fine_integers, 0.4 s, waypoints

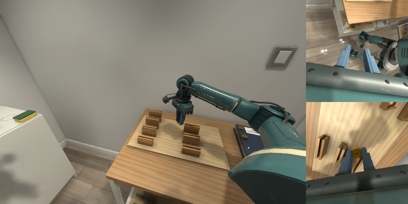R 460 -393 897, 0 0 -100, 99 -12 0, 23. L 399 208 1132, -6 -56 -83, -91 -32 28, 32. Base. Head -28 30. Camera 109 -43 1282, 76 -41 -50, -48 -88 0
46009,-39293,89658,-23465,-20871,-16,2308,39936,20828,113235,21661,-14157,3672,3238,0,0,0,-4970,5201

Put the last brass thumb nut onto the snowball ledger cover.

34929,-49361,89706,-20450,-23838,90,3,39926,20817,113210,21672,-14164,3671,3238,-2,2,-2,-4965,5201
